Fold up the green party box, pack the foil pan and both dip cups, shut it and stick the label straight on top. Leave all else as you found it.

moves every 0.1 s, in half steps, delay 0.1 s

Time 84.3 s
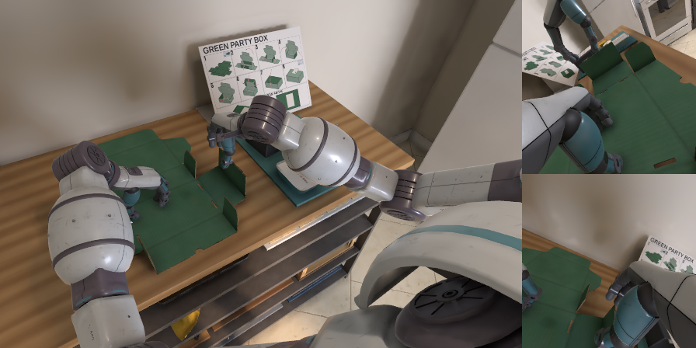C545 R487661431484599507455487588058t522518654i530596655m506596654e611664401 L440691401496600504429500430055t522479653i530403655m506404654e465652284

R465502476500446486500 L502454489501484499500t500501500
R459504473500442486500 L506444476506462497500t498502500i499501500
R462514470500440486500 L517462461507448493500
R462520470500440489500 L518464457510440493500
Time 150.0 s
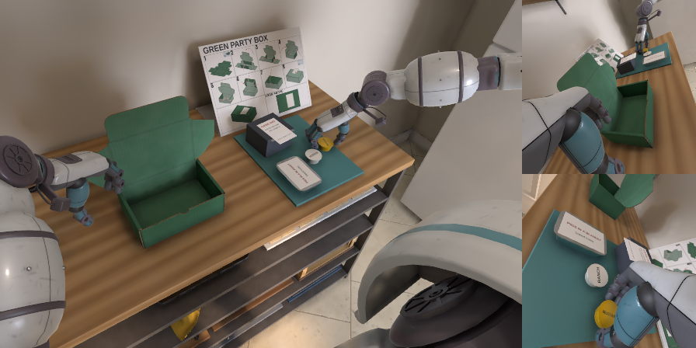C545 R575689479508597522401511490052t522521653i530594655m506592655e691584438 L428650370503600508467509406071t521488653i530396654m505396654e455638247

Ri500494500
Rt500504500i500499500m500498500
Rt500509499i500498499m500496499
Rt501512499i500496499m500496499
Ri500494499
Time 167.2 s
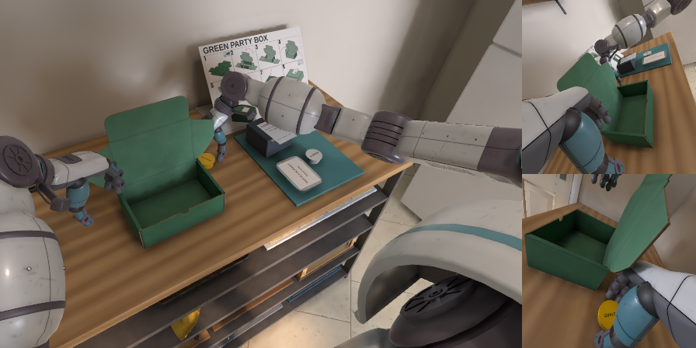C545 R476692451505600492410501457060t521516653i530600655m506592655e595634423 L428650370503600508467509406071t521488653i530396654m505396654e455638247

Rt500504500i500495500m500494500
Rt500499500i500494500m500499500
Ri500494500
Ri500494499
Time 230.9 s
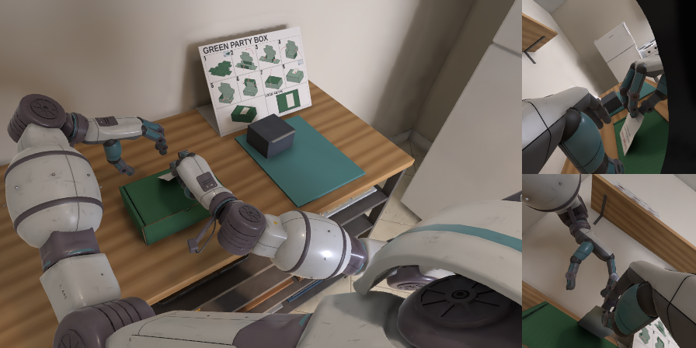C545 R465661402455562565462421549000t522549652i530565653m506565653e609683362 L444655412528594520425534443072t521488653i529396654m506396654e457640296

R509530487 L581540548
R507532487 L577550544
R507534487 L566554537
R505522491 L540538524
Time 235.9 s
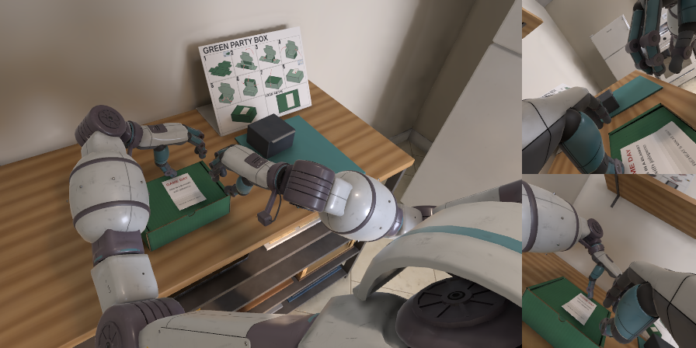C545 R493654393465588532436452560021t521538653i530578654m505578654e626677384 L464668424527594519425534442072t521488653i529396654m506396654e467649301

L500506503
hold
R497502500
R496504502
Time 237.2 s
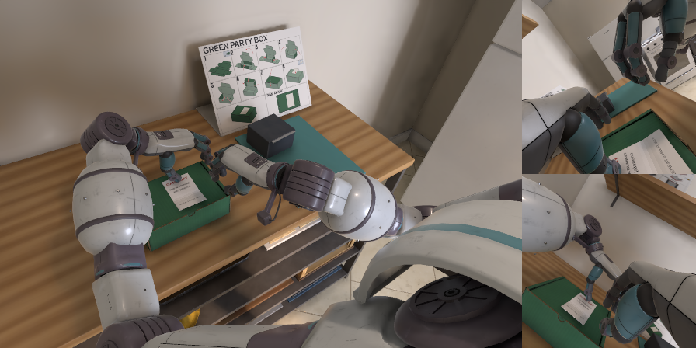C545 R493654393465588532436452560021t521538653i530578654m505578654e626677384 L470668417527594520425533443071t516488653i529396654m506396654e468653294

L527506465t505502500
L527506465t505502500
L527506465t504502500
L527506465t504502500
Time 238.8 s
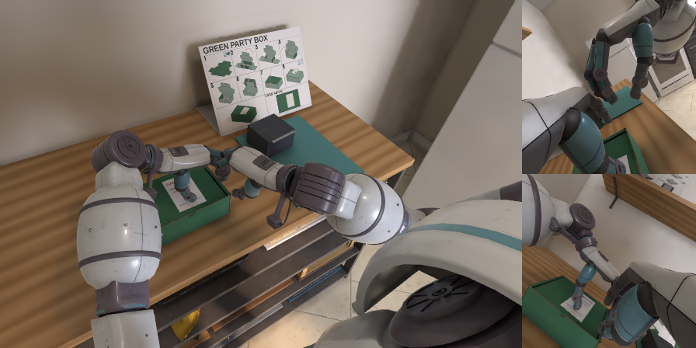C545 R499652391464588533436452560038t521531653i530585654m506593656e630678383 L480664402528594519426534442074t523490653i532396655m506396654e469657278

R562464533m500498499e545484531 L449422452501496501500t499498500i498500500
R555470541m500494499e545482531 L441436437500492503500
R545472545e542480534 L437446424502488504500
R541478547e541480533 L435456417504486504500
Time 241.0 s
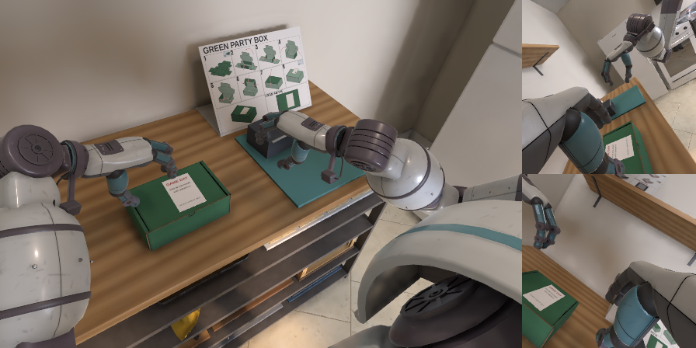C545 R521639407465588532436452560056t521520653i530596654m506597654e649670396 L455639374520594526432532434072t521488653i530396655m506396654e458644253

done
